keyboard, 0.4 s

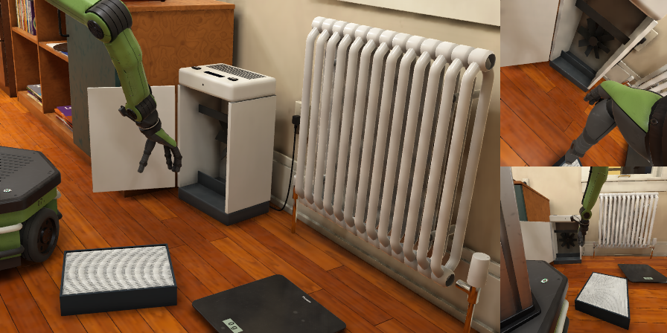R -255 668 1720, -15 98 -10, 69 17 71, 96, tips 15 -12 123, 21 106 124, 4 106 125, -13 107 122. Camera 940, 2 35 93, 100 -4 0

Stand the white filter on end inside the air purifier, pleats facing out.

> d25 f26 s88 k1 e5 j1
